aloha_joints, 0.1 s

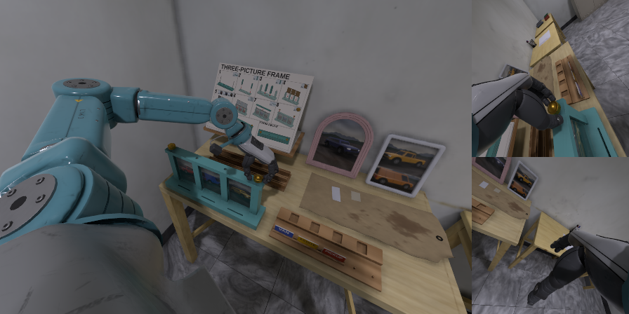R joints 66 90 -48 139 69 -73 52, 395 -334 283, 0 0 -100, 100 0 0, 96, tips 15 -12 123, 21 106 124, 4 106 125. L joints 113 84 -117 115 101 -46 -24, 426 335 193, 0 1 -100, -66 75 1, 33, tips 15 -23 125, 21 -70 126, 4 -70 125. Torso joints 315. Base. Head 51 39. Camera 119 66 603, 49 60 -63, 77 -64 0
[1.974, 1.469, -2.034, 2.016, 1.764, -0.797, -0.423, 0.34, 0.015, -0.023, 0.125, 0.021, -0.070, 0.126, 0.004, -0.070, 0.125, 1.150, 1.567, -0.843, 2.431, 1.211, -1.281, 0.915, 1.00, 0.015, -0.012, 0.123, 0.021, 0.106, 0.124, 0.004, 0.106, 0.125, 0.315, 0.000, 0.000, 0.000, 0.883, 0.688]

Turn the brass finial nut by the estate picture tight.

[1.966, 1.517, -2.026, 2.172, 1.330, -0.784, 0.242, 0.34, 0.015, -0.024, 0.125, 0.021, -0.070, 0.126, 0.004, -0.071, 0.125, 1.150, 1.566, -0.843, 2.430, 1.210, -1.281, 0.915, 1.00, 0.015, -0.012, 0.123, 0.021, 0.106, 0.124, 0.004, 0.106, 0.125, 0.315, 0.000, 0.000, 0.000, 0.882, 0.688]
